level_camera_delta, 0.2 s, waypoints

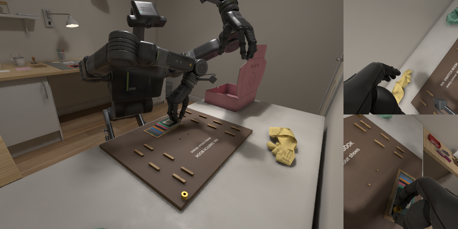R 41 317 662, 0 100 0, -75 0 -67, 11, tips 14 33 124, 23 59 125, 6 60 125, -10 42 56, -22 42 51. L 215 54 653, 0 100 0, -47 0 88, 96, tips 15 12 123, 21 -106 124, 4 -106 125, -13 -107 122, -28 -104 102. Camera 1121, 2 42 91, 100 -4 0

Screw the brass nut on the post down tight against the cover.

R499500500500448500505t500498500i500502500m500502500r500500500l500500500 L500500501500500500500
